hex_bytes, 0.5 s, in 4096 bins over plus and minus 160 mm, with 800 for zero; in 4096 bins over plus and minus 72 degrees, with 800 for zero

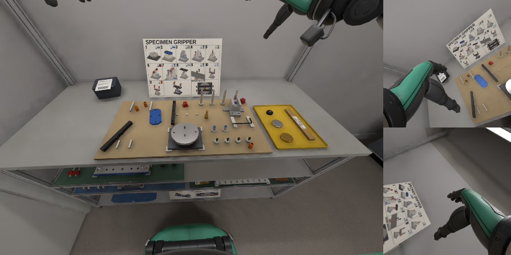R 200 59 498, -25 55 80, -61 -73 31, 96, tips 15 -12 123, 21 106 124, 4 106 125, -13 107 122, -28 104 102. L -251 16 376, 0 100 0, 5 0 -100, 96, tips 15 12 123, 21 -106 124, 4 -106 125, -13 -107 122, -28 -104 102. Base. Head -3 40. Camera 455, 1 75 67, 100 -1 0

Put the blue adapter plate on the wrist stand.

B312A3851AF9B1594F000800800800800800800800800800800800800800800800800800800800800800000800800800800800800800800800800800800800800800800800800800800
